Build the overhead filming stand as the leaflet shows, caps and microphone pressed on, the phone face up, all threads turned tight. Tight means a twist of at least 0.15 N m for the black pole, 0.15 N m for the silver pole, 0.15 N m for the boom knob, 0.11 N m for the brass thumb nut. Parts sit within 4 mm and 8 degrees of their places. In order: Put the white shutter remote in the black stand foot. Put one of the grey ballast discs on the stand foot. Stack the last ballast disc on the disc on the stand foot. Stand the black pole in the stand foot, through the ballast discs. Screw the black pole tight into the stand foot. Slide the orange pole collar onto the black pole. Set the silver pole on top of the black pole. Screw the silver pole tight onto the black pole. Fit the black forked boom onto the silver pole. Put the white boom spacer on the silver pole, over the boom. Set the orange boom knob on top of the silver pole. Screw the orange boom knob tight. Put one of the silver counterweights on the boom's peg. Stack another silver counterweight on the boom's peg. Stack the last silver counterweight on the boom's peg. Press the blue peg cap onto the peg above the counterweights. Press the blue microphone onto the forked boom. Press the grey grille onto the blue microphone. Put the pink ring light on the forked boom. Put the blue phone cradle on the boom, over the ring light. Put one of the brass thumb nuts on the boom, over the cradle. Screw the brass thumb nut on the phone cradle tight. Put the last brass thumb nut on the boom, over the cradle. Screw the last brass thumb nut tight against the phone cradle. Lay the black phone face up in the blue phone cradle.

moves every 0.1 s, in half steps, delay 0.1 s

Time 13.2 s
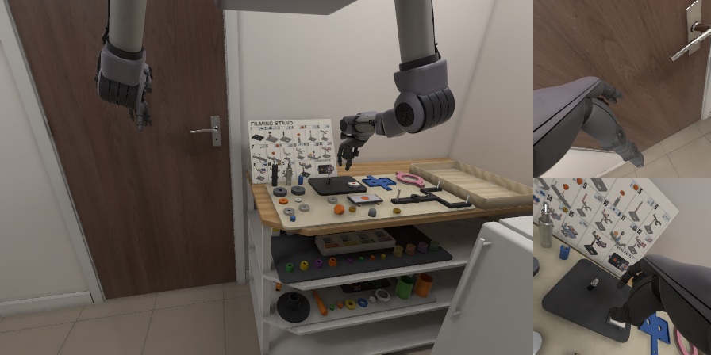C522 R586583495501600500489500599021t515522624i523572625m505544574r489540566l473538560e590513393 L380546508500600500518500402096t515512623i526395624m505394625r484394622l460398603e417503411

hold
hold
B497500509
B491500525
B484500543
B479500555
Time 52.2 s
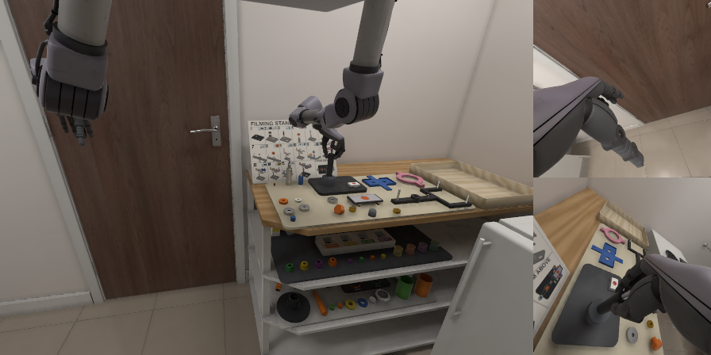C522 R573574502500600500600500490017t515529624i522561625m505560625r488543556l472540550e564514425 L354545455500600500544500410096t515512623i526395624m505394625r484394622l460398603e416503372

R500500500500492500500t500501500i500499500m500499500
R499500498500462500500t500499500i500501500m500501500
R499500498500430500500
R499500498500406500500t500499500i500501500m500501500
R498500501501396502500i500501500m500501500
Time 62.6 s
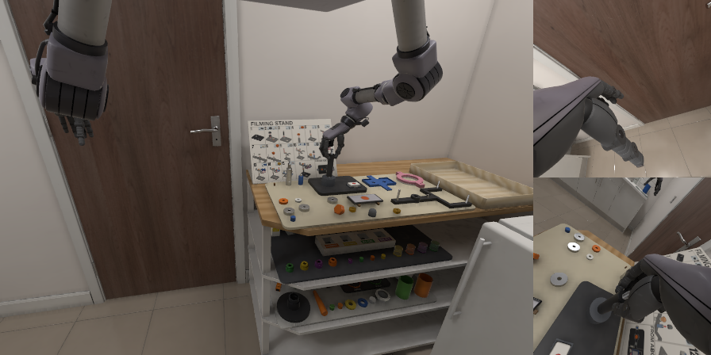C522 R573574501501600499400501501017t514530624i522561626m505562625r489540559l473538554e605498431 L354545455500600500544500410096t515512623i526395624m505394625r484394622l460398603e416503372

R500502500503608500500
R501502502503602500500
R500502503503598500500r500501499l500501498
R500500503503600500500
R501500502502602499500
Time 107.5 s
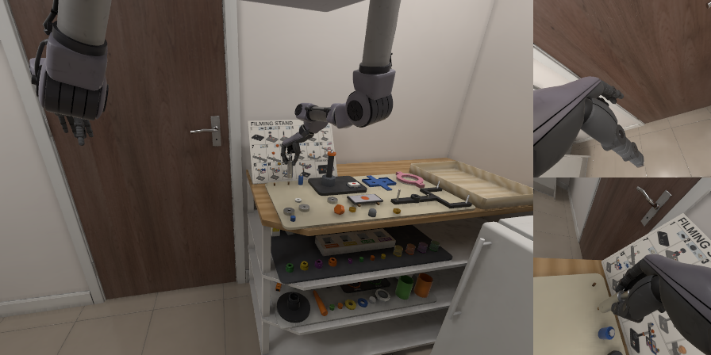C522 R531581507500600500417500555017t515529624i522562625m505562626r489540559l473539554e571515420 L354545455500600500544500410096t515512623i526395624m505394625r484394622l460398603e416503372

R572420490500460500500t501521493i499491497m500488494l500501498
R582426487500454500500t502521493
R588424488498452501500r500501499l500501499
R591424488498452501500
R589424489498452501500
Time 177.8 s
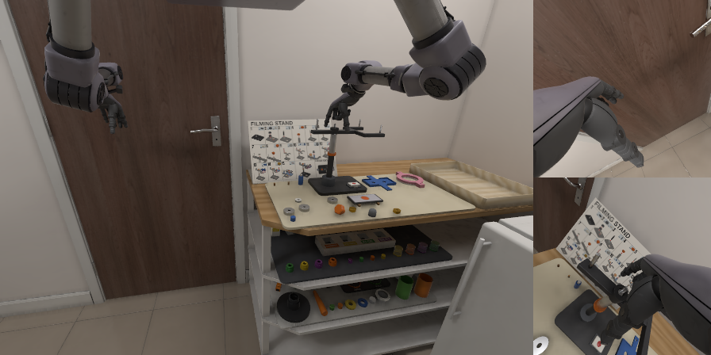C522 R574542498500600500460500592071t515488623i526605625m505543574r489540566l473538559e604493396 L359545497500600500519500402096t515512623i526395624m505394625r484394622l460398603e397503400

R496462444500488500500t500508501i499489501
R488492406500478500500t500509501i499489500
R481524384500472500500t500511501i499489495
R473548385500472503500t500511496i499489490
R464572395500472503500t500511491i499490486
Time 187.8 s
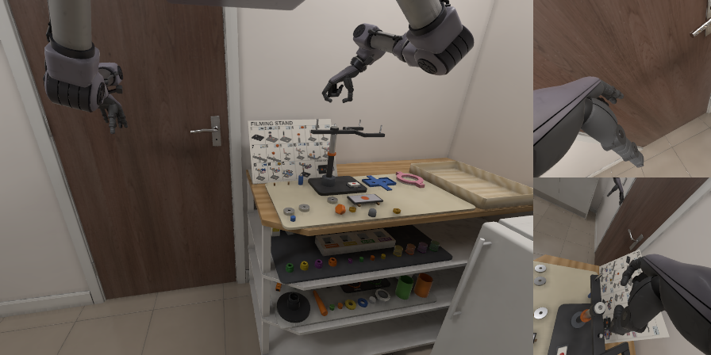C522 R573518502500600500406500534022t515521609i523572609m505543573r489541565l473538558e610479418 L359545497500600500519500402096t515512623i526395624m505394625r484394622l460398603e397503400

Rm500500501r500500501
hold
hold
B499499500
B493493500
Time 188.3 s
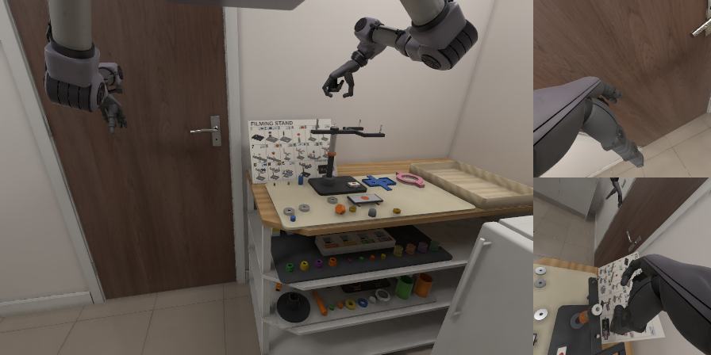C522 R573516502500600500406500533022t515521609i523572609m505543574r489540566l473538559e610479418 L359545497500600500519500402096t515512623i526395624m505394625r484394622l460398603e397503400

B483482500
B473472500
B468468500
B472473500
B482482500
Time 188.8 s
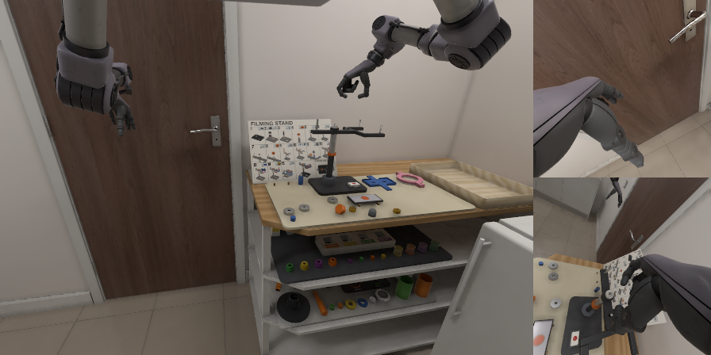C522 R588517492500600500406500533022t515521609i523572609m505543574r489540566l473538559e625479408 L374546486500600500519500402096t515512623i526395624m505394625r484394622l460398603e412503390

B494494502
B501501510
B502502521
B501501533
B500500543
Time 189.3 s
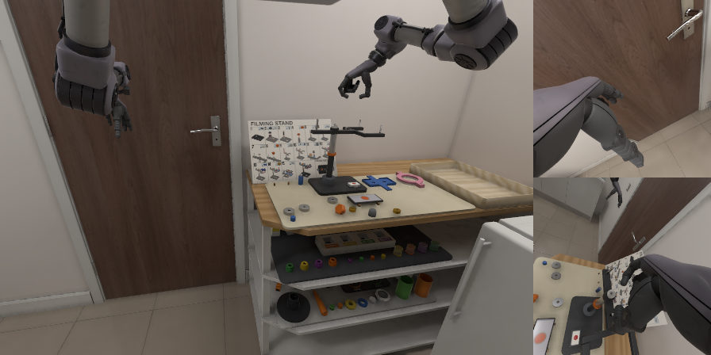C522 R582517496500600500404500528022t515521609i523572609m505543574r489540566l473538559e624479413 L369545478500600500524500403096t515512623i526395624m505394625r484394622l460398603e413503384

B500500553
B500500563
B499500569
B499500575
B500500579
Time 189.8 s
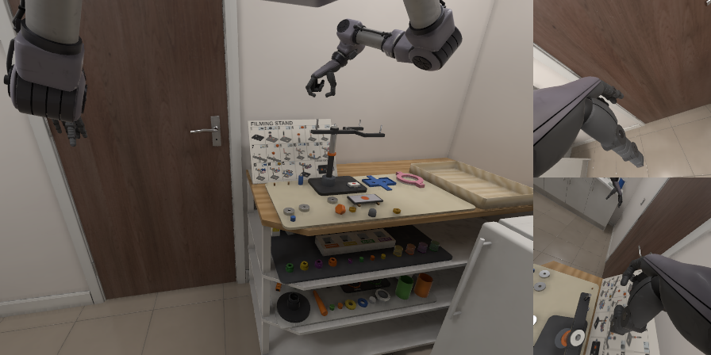C522 R548517509500600500400500505022t515521609i523572609m505543574r489540566l473538559e608479439 L345545442500600500546500411096t515512623i526395624m505394625r484394622l460398603e409503361

B500499579
B500499579
B500500578
B500501576
B500500571
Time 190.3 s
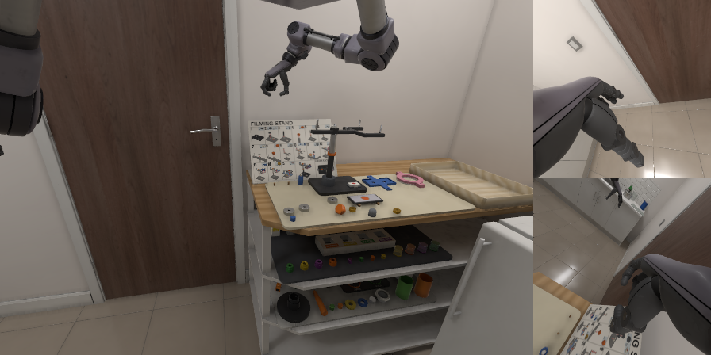C522 R508517515500600500402500479022t515521609i523572609m505543574r489540566l473538559e587479460 L329545398500600500567500426096t515512623i526395624m505394625r484394622l460398603e412503338

B500500563
B500500554
B500500546
B500500535
B500500523
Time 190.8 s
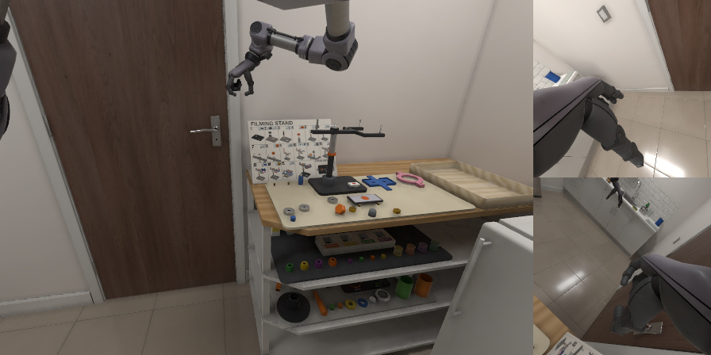C522 R475517511500600500409500458022t515521609i523572609m505543574r489540566l473538559e560479477 L325545358500600500582500442096t515512623i526395624m505394625r484394622l460398603e420503315

B500500511
hold
hold
hold
hold
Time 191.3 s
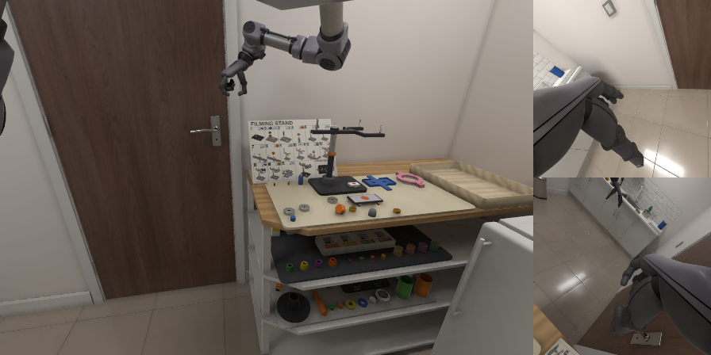C522 R472517510500600500410500457022t515521609i523572609m505543574r489540566l473538559e558479478 L325545355500600500583500444096t515512623i526395624m505394625r484394622l460398603e421503314

Ri500501501
Rt500497505i500505507
Rt500487513i501516515
Rt500475515i502527514
Rt500471509i502523508
Ri501516500
hold
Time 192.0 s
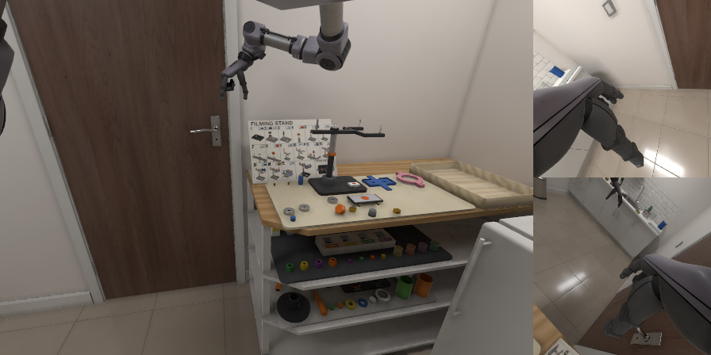C522 R472517510500600500410500457066t515491624i526601625m505543574r489540566l473538559e558479478 L325545354500600500583500444096t515512623i526395624m505394625r484394622l460398603e421503314

hold
hold
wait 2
R518518488499494498500t500506501i499492501
R540536473496486495500t500510501i499489501
R566558457495478494500t500512501i499487501
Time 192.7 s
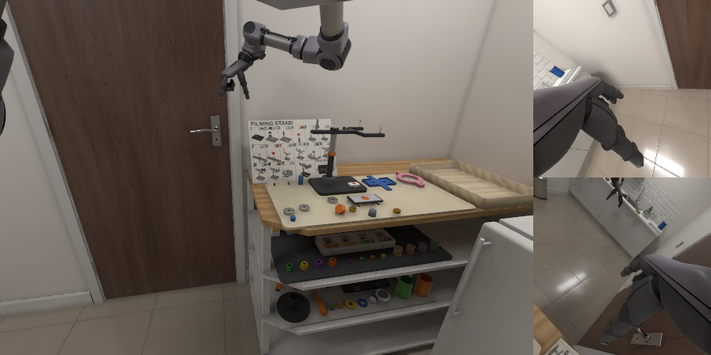C522 R473518510500600500411500455069t515489623i526603624m505543574r489540566l473538559e559478478 L325545355500600500583500444096t515512623i526395624m505394625r484394622l460398603e421503314

R576570448492474494500t500512500i499489500
R585578443491472492500t500511500i499489500
R587580439491470492500t500511500i499494500
R586578441491470492500t500506500i499494500
R587580439490470490500t500505500i500495500
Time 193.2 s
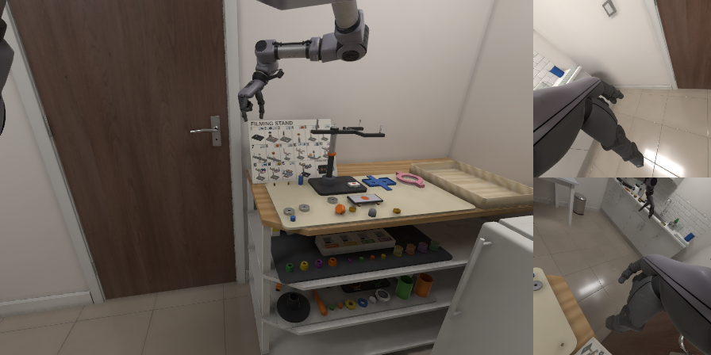C522 R493536496507600494424502436041t515507624i524585625m505543574r489540566l473538559e573471475 L325545354500600500583500444096t515512623i526395624m505394625r484394622l460398603e421503314

R586578441491470489500t500499500i500499500
R586578441492470491500t500504500i500496500m500500499r500500499
R587580439492468491500t500499500i500499500m500501500r500499500
R587578439491466489500t500503500m500501500
R586578435491462486500t500503500i500496500m500500499r500500499
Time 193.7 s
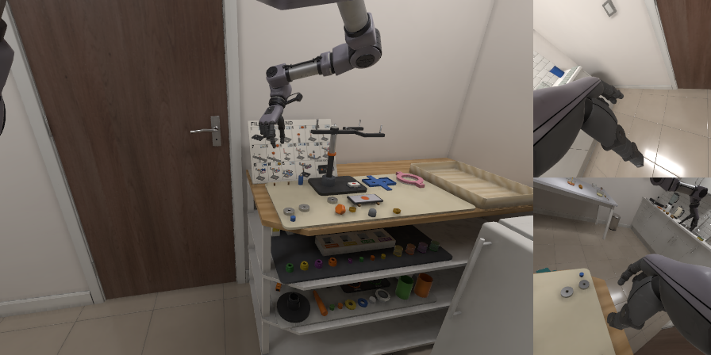C522 R519559478519598490447501415035t515512624i523580625m505544574r489540566l473538559e580481461 L325545355500600500583500444096t515512623i526395624m505394625r484394622l460398603e421503314

R585578433495456484500t499500500i500500501m500499500r500501500
R581576432498450478500t500501500i500498500
R581574429501444476500i500502500m500500501r500500501
R583576425503440475500
R582572426503440475500
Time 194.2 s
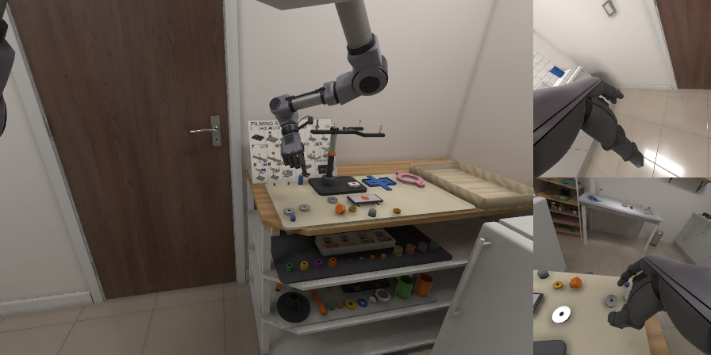C522 R542580460537593499490503401032t515514624i523578626m505543574r489540566l473538559e575501434 L325545354500600500583500444096t515512623i526395624m505394625r484394622l460398603e421503314

R580572424503438472500
R577568424503438472500
R560554438502448477500
R544540456502462483500
R524522478502478490500
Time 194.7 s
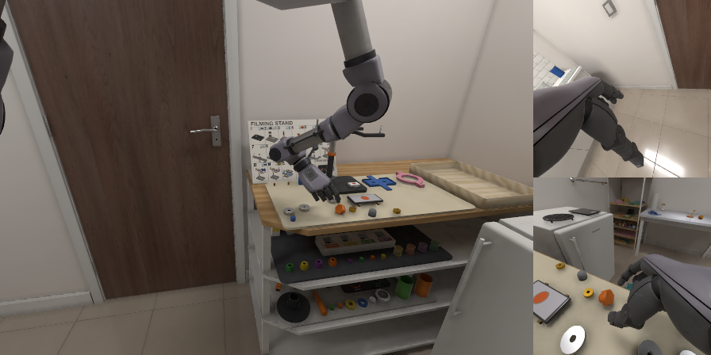C522 R562596443551583522539500408033t515514624i523579625m505544574r489540566l473538559e564510404 L325545354500600500583500444096t515512623i526395624m505394625r484394622l460398603e421503314

hold
hold
hold
R498500501500500500500
hold
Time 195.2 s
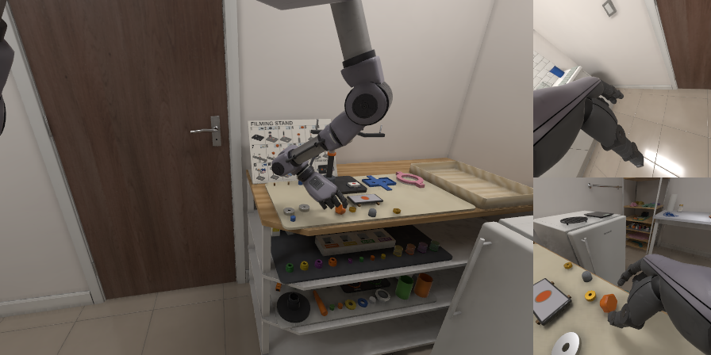C522 R564598441551582526545500411033t515514624i523579625m505544574r489540566l473538559e563510403 L325545354500600500583500444096t515512623i526395624m505394625r484394622l460398603e421503314

hold
hold
R511518507500508500500
R521536514500512500500
R523534515500510500500
R515524506
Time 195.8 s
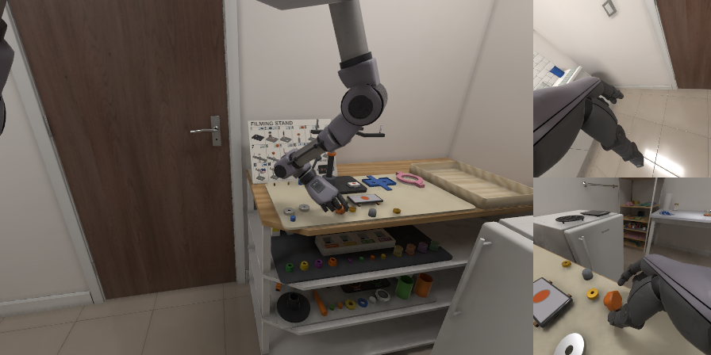C522 R567603443553582523540500408033t515514624i523579625m505544574r489540566l473538559e562511406 L325545355500600500583500444096t515512623i526395624m505394625r484394622l460398603e421503314

R507514502
hold
hold
hold
hold
hold
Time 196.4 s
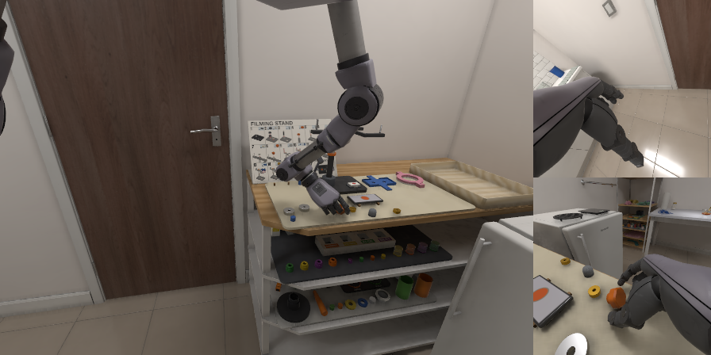C522 R568605443553582522539500408033t515514624i523579625m505544574r489540566l473538559e561512409 L325545354500600500583500444096t515512623i526395624m505394625r484394622l460398603e421503314

Rt500503500i500497500
Rt500505500i500495500
hold
Rt500504500i500495500
Rt500504500i500495500
Rt500504500i500495500
Rt500504500i500495500
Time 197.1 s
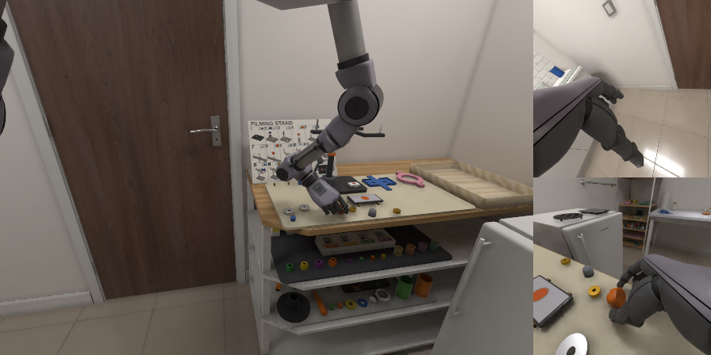C522 R569605443553582522539500408024t515519624i523573626m505544574r489540566l473538559e561512409 L325545354500600500583500444096t515512623i526395624m505394625r484394622l460398603e421503314

Rt500504500i500495500
Rt500503499i500497499
Rt500507498i499493498m500500498r500500498l500500499
Rt501512497i499488496m500500497r500500497l500500497
Rt501513498i499488497m500500497
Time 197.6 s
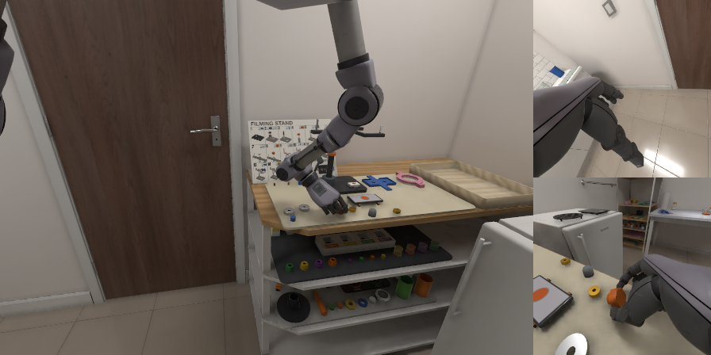C522 R569605443553582522539500408019t514522624i522569625m505544573r489540565l473538558e561512409 L325545354500600500583500444096t515512623i526395624m505394625r484394622l460398603e421503314

Ri499488497m500500497r500500497
R500500500500498500500t502512498m500500497r500500497l500500498
R500488500m500500497l500500498
R497466500500500500500m500500497r500500497l500500498
R485452507499504508500m500500497l500501498
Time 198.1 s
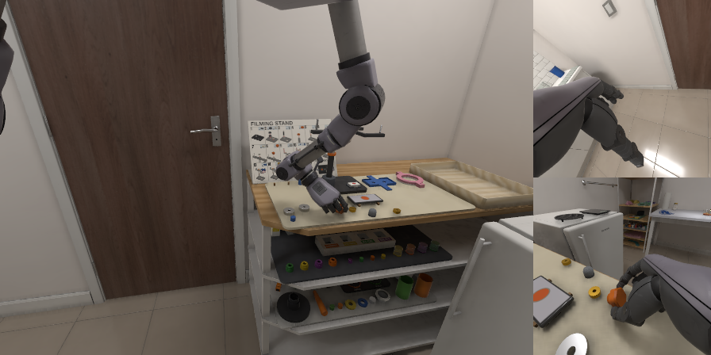C522 R568604443553582523540500408019t514523624i522569625m505544569r489540561l473538555e562511408 L325545354500600500583500444096t515512623i526395624m505394625r484394622l460398603e421503314

R464454519494508521500
R437468530488512536500t503512497m500500497r500501497l500501498
R415484541485516548500
R403494545483518555500
R401498550481520556500m500501498r500501499l500501499
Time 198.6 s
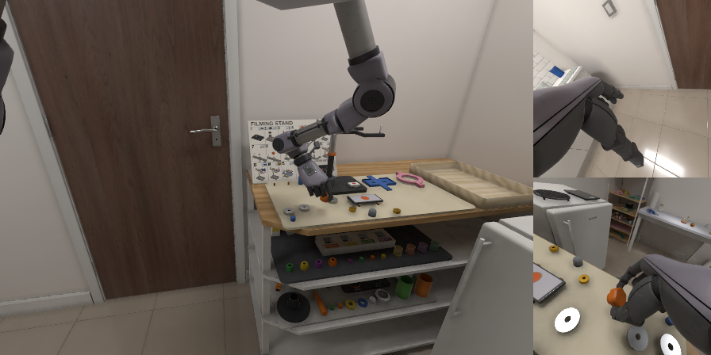C522 R550595451524597510529502404019t515523624i522569625m505544565r488541557l473539552e572506419 L325545354500600500583500444096t515512623i526395624m505394625r484394622l460398603e421503314

R404502550481520556500
R410504555486518555500
R416508561489518556500
R425510563491518556500
R441518558494516546500
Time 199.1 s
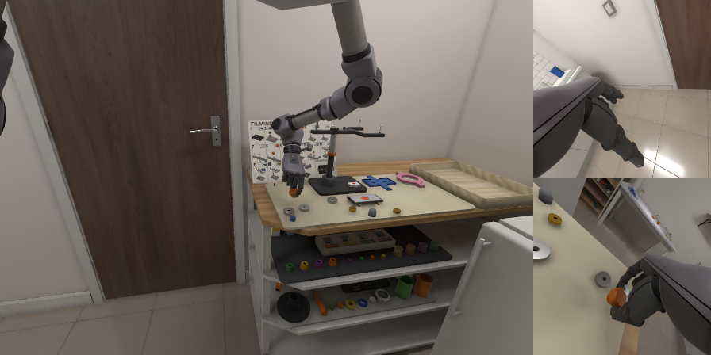C522 R528597463481598497514500401019t515523624i522569625m505545563r488542556l472540551e571503436 L325545354500600500583500444096t515512623i526395624m505394625r484394622l460398603e421503314

R465530539497510528500
R481532515
hold
hold
hold
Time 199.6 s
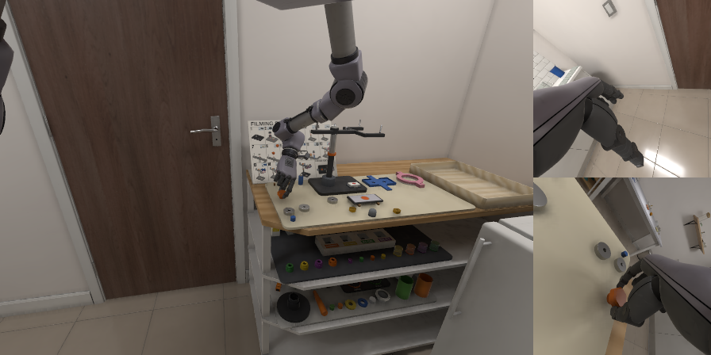C522 R520602470464593497508500400019t515523624i522569625m505545563r488542556l472540551e564504443 L325545354500600500583500444096t515512623i526395624m505394625r484394622l460398603e421503314

hold
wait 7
R500508500
R500516500
R497516500
R499512498
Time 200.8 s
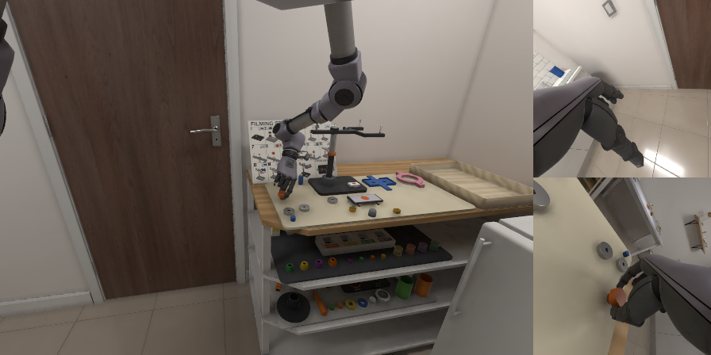C522 R520603470464593497508500400019t515523624i522569625m505545563r488542556l472540551e562505443 L325545354500600500583500444096t515512623i526395624m505394625r484394622l460398603e421503314

hold
hold
hold
Rt502509499i499491498r500501500
Rt501503500i500497500
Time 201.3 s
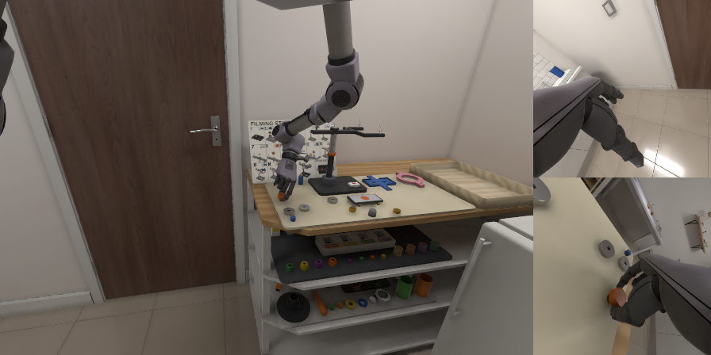C522 R520605470464593497508500400019t515523624i522569625m505545563r488542556l472540551e561506442 L325545355500600500583500444096t515512623i526395624m505394625r484394622l460398603e421503314

Rt500499500i500501500r500499500
Rr500499500
R500500500t500499500i500501500
R501498502i500501500
R507482502t500497500i500503500
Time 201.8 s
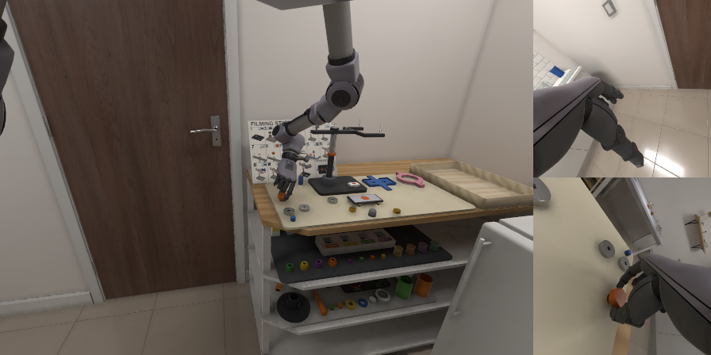C522 R520605470464593497508500400022t515520624i523571625m505545563r488542556l472540551e561506442 L325545354500600500583500444096t515512623i526395624m505394625r484394622l460398603e421503314

R513466503t500494500i500507500m500499503r500499503l500499502
R518456500m500499507r500499505l500499504
R517456502m500498508r500498506l500499504
R511470501m500500507r500499506l500499505
Rm500500505r500500505l500499504
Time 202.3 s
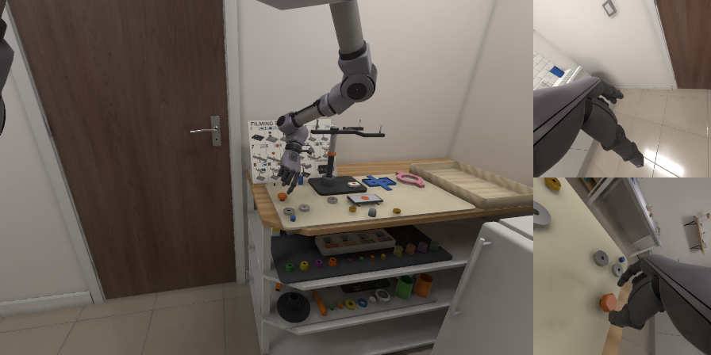C522 R524595470465594498508500400030t514515624i523578625m505543570r489540562l473539555e570500444 L325545354500600500583500444096t515512623i526395624m505394625r484394622l460398603e421503314

hold
Rl500499502
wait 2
R499500498
hold
R500500497
hold
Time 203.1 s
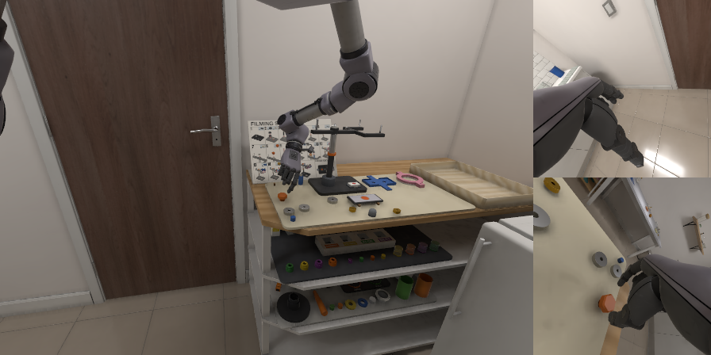C522 R524595470464593497508500400031t514514624i523578625m505543574r489540566l473537559e572499444 L325545354500600500583500444096t515512623i526395624m505394625r484394622l460398603e421503314

hold
hold
R483496495499510496500
R463490489497522490500
R441484481495536484500
R428478478492546478500
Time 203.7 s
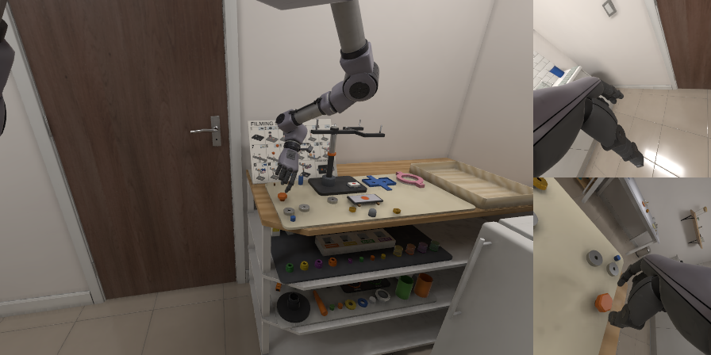C522 R519594468469595499497498400031t514514624i523578625m505543574r489540566l473537559e571500442 L325545354500600500583500444096t515512623i526395624m505394625r484394622l460398603e421503314

R420476475493552475500
R416476473493554475500
R417476474493554475500
R420476478492552478500
R436482482493542482500
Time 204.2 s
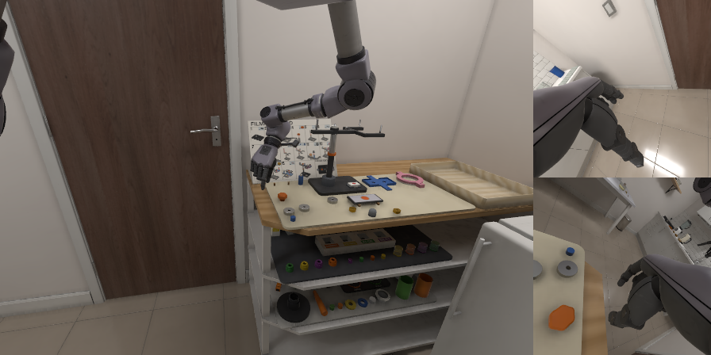C522 R501588462490599502456497410031t514514624i523578625m505543574r489540566l473537559e566506436 L325545354500600500583500444096t515512623i526395624m505394625r484394622l460398603e421503314

R456488487494530487500
R478494492
R493498498500504497500
hold
hold
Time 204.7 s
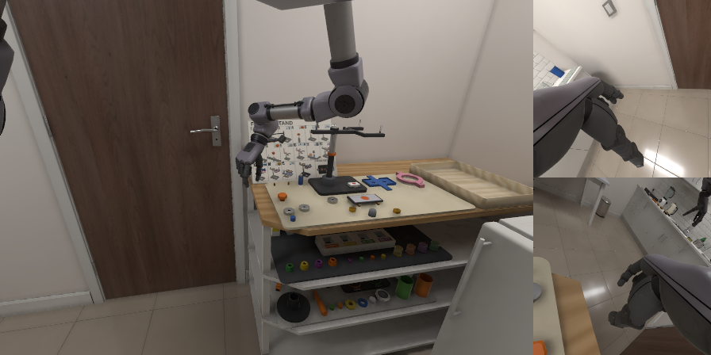C522 R491585460500600500436500423031t514514624i523578625m505543574r489540566l473537559e560510431 L325545354500600500583500444096t515512623i526395624m505394625r484394622l460398603e421503314

hold
B501500494
B503501484
B505502472
B507503461
